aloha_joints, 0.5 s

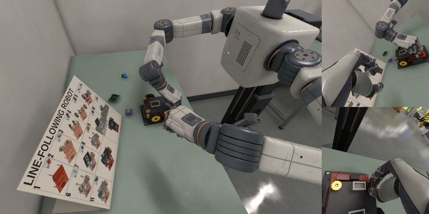R joints 80 12 -92 80 118 -82 -87, 437 48 84, 0 -1 -100, -88 47 -1, 10, tips 16 33 124, 24 57 125, 6 60 125, -10 40 60, -21 40 54. L joints 74 76 -65 100 131 -61 -54, 515 291 258, 13 -32 -94, -36 87 -34, 26, tips 15 -26 125, 24 -67 125, 7 -67 126, -10 -40 66, -21 -39 60. Torso joints 721. Base. Camera 646 549 657, -20 -65 -73, -97 25 4
[1.285, 1.333, -1.135, 1.739, 2.288, -1.057, -0.937, 0.27, 0.015, -0.026, 0.125, 0.024, -0.067, 0.125, 0.007, -0.067, 0.126, -0.010, -0.040, 0.066, -0.021, -0.039, 0.060, 1.398, 0.207, -1.602, 1.397, 2.057, -1.428, -1.524, 0.11, 0.016, 0.033, 0.124, 0.024, 0.057, 0.125, 0.006, 0.060, 0.125, -0.010, 0.040, 0.060, -0.021, 0.040, 0.054, 0.721, 0.000, 0.000, 0.000]

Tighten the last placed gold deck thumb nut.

[1.286, 1.330, -1.135, 1.735, 2.286, -1.060, -0.937, 0.27, 0.015, -0.026, 0.125, 0.024, -0.067, 0.125, 0.007, -0.067, 0.125, -0.010, -0.040, 0.065, -0.021, -0.039, 0.060, 1.491, 0.455, -1.752, 1.809, 1.701, -0.769, -0.416, 0.00, 0.017, 0.054, 0.116, 0.022, 0.046, 0.121, 0.006, 0.049, 0.120, -0.010, 0.041, 0.057, -0.021, 0.041, 0.051, 0.721, 0.000, 0.000, 0.000]
